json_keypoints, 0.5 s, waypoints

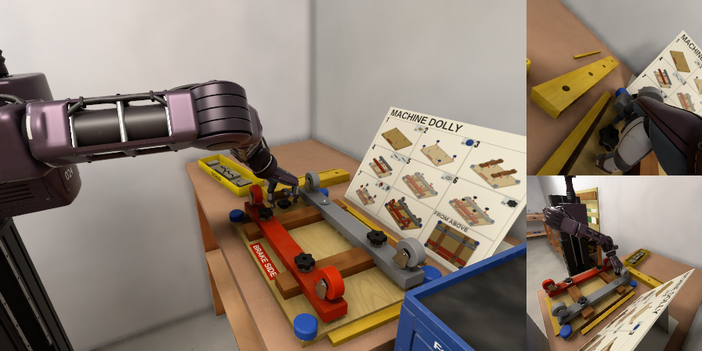R 573 17 35, 0 0 -100, 100 1 0, 35, tips 12 7 104, 13 72 105, 6 37 62, -8 34 55, -18 33 50. Base. Camera 288 -640 435, 30 86 -41, 93 -36 -7
{"arm": {"points": [572.9, 17.0, 155.0, 545.2, 16.6, 35.1, 600.0, 17.0, 35.0], "thumb": [12.1, 6.8, 104.2], "index": [12.6, 71.6, 105.5], "middle": [5.7, 37.0, 61.9], "ring": [-8.0, 34.1, 55.3], "little": [-17.9, 32.8, 49.6]}, "base": [0.0, 0.0, 0.000]}

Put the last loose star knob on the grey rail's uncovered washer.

{"arm": {"points": [573.4, 17.0, 155.5, 549.7, 16.7, 35.5, 596.5, 17.0, 35.4], "thumb": [12.1, 12.8, 104.2], "index": [12.6, 67.6, 105.5], "middle": [5.7, 37.0, 62.0], "ring": [-8.0, 34.1, 55.4], "little": [-18.2, 32.9, 48.9]}, "base": [-0.1, 0.0, 0.000]}
